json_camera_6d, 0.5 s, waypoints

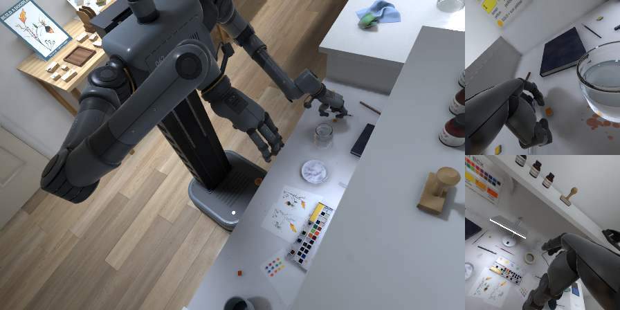R 53 -45 668, 22 52 82, 74 46 -49, 96, tips 17 -13 122, 29 106 123, 6 107 125, -18 107 121. L 424 -166 1237, 21 53 82, -97 -2 26, 13, tips 17 -26 108, 26 -67 109, 6 -44 75, -13 -40 66. Base. Camera 1796, -22 -52 -82
{"right": {"position": [0.053, -0.045, 0.668], "rotation": [0.631, -0.720, 0.288, 0.744, 0.457, -0.487], "gripper": 0.096, "thumb": [0.017, -0.013, 0.122], "index": [0.029, 0.106, 0.123], "middle": [0.006, 0.107, 0.125], "ring": [-0.018, 0.107, 0.121]}, "left": {"position": [0.424, -0.166, 1.237], "rotation": [-0.153, 0.849, -0.506, -0.965, -0.019, 0.260], "gripper": 0.013, "thumb": [0.017, -0.026, 0.108], "index": [0.026, -0.067, 0.109], "middle": [0.006, -0.044, 0.075], "ring": [-0.013, -0.040, 0.066]}, "base": [0.000, 0.000, 0.000]}

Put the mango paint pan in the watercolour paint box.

{"right": {"position": [0.054, -0.045, 0.669], "rotation": [0.631, -0.720, 0.289, 0.744, 0.457, -0.487], "gripper": 0.096, "thumb": [0.017, -0.013, 0.122], "index": [0.029, 0.106, 0.124], "middle": [0.006, 0.107, 0.125], "ring": [-0.018, 0.107, 0.121]}, "left": {"position": [0.445, -0.151, 1.251], "rotation": [-0.163, 0.848, -0.504, -0.963, -0.027, 0.266], "gripper": 0.013, "thumb": [0.017, -0.026, 0.107], "index": [0.026, -0.067, 0.109], "middle": [0.006, -0.044, 0.075], "ring": [-0.013, -0.040, 0.066]}, "base": [0.000, 0.000, 0.000]}
